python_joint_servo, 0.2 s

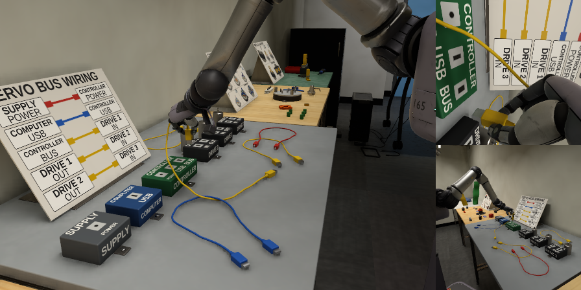R joints 133 7 -10 103 82 39 -95, 495 -380 945, -30 -61 -74, 92 -40 -4, 5, tips 13 27 104, 13 51 105, 6 38 53, -8 36 47. Torso joints 791. Base. Camera 589 535 1209, -18 -93 -31, -98 19 0
arm.servo_j([2.313, 0.123, -0.171, 1.801, 1.424, 0.675, -1.662])
arm.gripper.move(0.005)
arm.move_thumb(0.013, 0.027, 0.104)
arm.move_index(0.013, 0.051, 0.105)
arm.move_middle(0.006, 0.038, 0.053)
arm.move_ring(-0.008, 0.036, 0.047)
torso.move(0.791)
base.move(0.000, 0.000, 0.000)

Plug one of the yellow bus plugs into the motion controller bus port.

arm.servo_j([2.210, 0.128, -0.151, 1.663, 1.535, 0.752, -1.671])
arm.gripper.move(0.000)
arm.move_thumb(0.014, 0.037, 0.101)
arm.move_index(0.015, 0.040, 0.102)
arm.move_ring(-0.008, 0.036, 0.046)
